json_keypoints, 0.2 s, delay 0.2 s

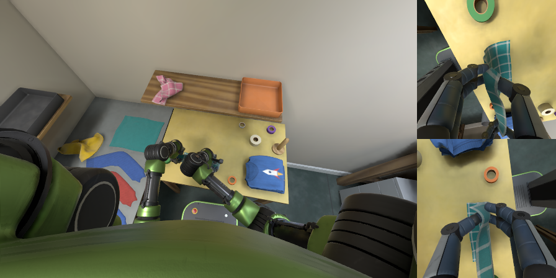R 352 9 148, 0 -37 -93, -99 12 -5, 0, tips 0 -5 141, 12 5 144, -12 5 144. L 375 202 148, 2 -5 -100, 91 -41 4, 0, tips 0 3 141, 12 -4 144, -12 -4 145. Base. Camera 94 9 957, 45 6 -89, 13 -99 0
{"right": {"points": [351.7, 53.3, 259.1, 361.6, 7.3, 148.3, 341.8, 9.7, 147.3], "thumb": [0.0, -4.8, 141.4], "index": [11.5, 5.0, 144.1], "middle": [-11.5, 4.7, 144.4]}, "left": {"points": [372.9, 208.8, 268.1, 384.5, 198.1, 148.7, 366.3, 206.3, 147.9], "thumb": [0.0, 2.6, 141.2], "index": [11.5, -3.9, 144.4], "middle": [-11.5, -3.9, 144.7]}, "base": [0.0, 0.0, 0.000]}

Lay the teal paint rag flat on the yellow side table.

{"right": {"points": [322.2, 57.9, 221.8, 329.6, 11.6, 110.9, 309.8, 14.1, 110.3], "thumb": [0.0, 8.5, 133.6], "index": [11.5, -6.1, 138.1], "middle": [-11.5, -6.6, 138.9]}, "left": {"points": [342.5, 212.9, 230.0, 352.2, 202.6, 110.4, 333.6, 210.1, 109.9], "thumb": [0.0, -10.6, 133.7], "index": [11.5, 8.1, 138.3], "middle": [-11.5, 8.2, 138.5]}, "base": [0.0, 0.0, 0.001]}
